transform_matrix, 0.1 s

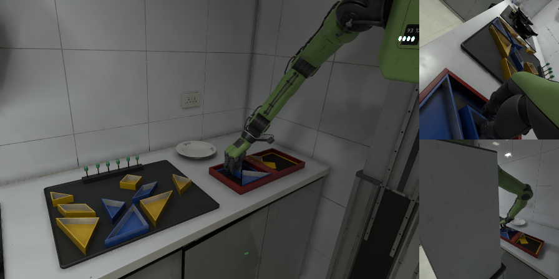R 174 -494 48, -1 -16 -99, 100 3 -2, 0, tips 15 40 125, 24 53 125, 6 55 125, -10 43 56. Base. Camera 787 252 550, -51 -78 -36, -85 53 6
matrix: -0.030 0.999 -0.014 0.174 0.988 0.027 -0.155 -0.494 -0.155 -0.018 -0.988 0.048; gripper: 0.000; thumb: 0.015 0.040 0.125; index: 0.024 0.053 0.125; middle: 0.006 0.055 0.125; ring: -0.010 0.043 0.056
base: 0.000 0.000 0.000

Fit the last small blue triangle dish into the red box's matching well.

matrix: -0.025 1.000 0.000 0.172 0.987 0.025 -0.159 -0.494 -0.159 -0.004 -0.987 0.039; thumb: 0.016 0.052 0.120; index: 0.022 0.047 0.123; middle: 0.006 0.050 0.123
